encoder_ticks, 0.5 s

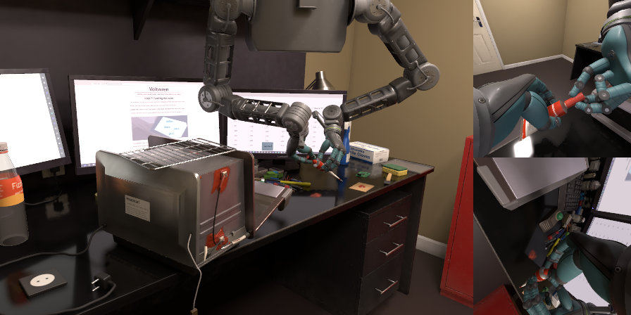R joints -18 8 -39 109 36 -107 159, 116 44 178, -26 79 -55, -70 -55 -46, 2, tips 10 38 123, 23 50 123, 10 60 126, -10 43 56. L joints -5 51 -97 117 116 69 -30, 102 95 147, 18 -53 -83, -95 -32 0, 26, tips 15 -25 124, 23 -65 125, 6 -68 125, -10 -43 56. Torso joints 648. Base. Camera 1364 -397 522, -96 14 -26, 14 99 2
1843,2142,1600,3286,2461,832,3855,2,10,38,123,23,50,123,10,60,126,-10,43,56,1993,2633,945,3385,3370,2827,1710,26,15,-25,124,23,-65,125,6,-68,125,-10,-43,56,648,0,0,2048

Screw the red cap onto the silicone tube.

1860,2112,1652,3216,2586,792,4018,0,23,63,112,22,46,122,5,39,114,-10,43,55,1956,2559,939,3304,3268,2970,1751,10,23,-54,114,21,-52,121,5,-55,120,-10,-43,56,647,0,0,2048
